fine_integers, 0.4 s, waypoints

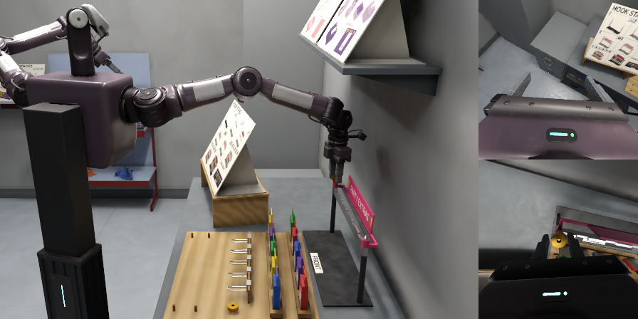R 375 -759 223, 0 0 -100, -81 -58 0, 37. L 587 220 510, 48 -50 -72, -72 -69 0, 110. Base. Camera -1169 -931 827, 89 30 -33, 32 -95 0
37521,-75899,22292,-27944,14310,38,3659,58675,22032,51028,24557,-10452,9958,11000,0,0,0

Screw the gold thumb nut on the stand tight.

37544,-75887,22346,-27938,14308,61,2559,58686,22051,51022,24550,-10446,9964,11000,17,1,1
